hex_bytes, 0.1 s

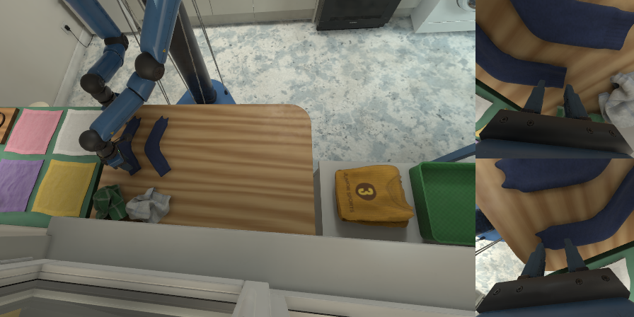R -624 824 502, -1 100 -8, -29 -8 -95, 39. L -587 825 273, -9 99 -6, 56 0 -83, 39. Base. Camera 1028, -11 94 32, 99 12 0

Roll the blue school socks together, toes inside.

7FE7FC824800800800962804800823800800800970800800800
